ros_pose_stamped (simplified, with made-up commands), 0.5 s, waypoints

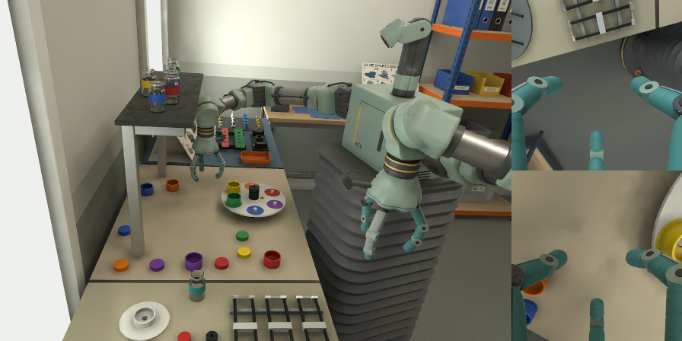R 506 -353 906, -1 1 -100, -7 100 1, 74, tips 0 -45 147, 39 22 146, -39 23 147. L 333 379 1110, 0 0 -100, 0 -100 0, 85, tips 0 50 147, 44 -25 147, -44 -25 147. Base. Camera 797 849 1539, -34 -83 -44, -94 34 7
right_pose: {position: {x: 0.5059, y: -0.3531, z: 0.9058}, orientation: {x: 0.035, y: -0.999, z: -0.007, w: 0.004}}
right_gripper: {position: 0.0735}
right_thumb: {thumb_x: 0.0000, thumb_y: -0.0448, thumb_z: 0.1465}
right_index: {index_x: 0.0389, index_y: 0.0220, index_z: 0.1465}
right_middle: {middle_x: -0.0387, middle_y: 0.0226, middle_z: 0.1467}
left_pose: {position: {x: 0.3325, y: 0.3795, z: 1.1101}, orientation: {x: -1.000, y: 0.000, z: 0.002, w: 0.000}}
left_gripper: {position: 0.0847}
left_thumb: {thumb_x: 0.0000, thumb_y: 0.0505, thumb_z: 0.1468}
left_index: {index_x: 0.0435, index_y: -0.0251, index_z: 0.1467}
left_middle: {middle_x: -0.0435, middle_y: -0.0252, middle_z: 0.1467}
base: {forward: 0.0000, left: 0.0000, turn_left: 0.000}

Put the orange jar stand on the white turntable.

right_pose: {position: {x: 0.6052, y: -0.4106, z: 0.8813}, orientation: {x: 0.034, y: -0.999, z: 0.002, w: 0.000}}
right_gripper: {position: 0.0742}
right_thumb: {thumb_x: 0.0000, thumb_y: -0.0451, thumb_z: 0.1465}
right_index: {index_x: 0.0394, index_y: 0.0223, index_z: 0.1465}
right_middle: {middle_x: -0.0390, middle_y: 0.0229, middle_z: 0.1466}
left_pose: {position: {x: 0.3324, y: 0.3798, z: 1.1100}, orientation: {x: -1.000, y: -0.001, z: 0.001, w: 0.000}}
left_gripper: {position: 0.0852}
left_thumb: {thumb_x: 0.0000, thumb_y: 0.0506, thumb_z: 0.1460}
left_index: {index_x: 0.0436, index_y: -0.0257, index_z: 0.1464}
left_middle: {middle_x: -0.0437, middle_y: -0.0256, middle_z: 0.1464}
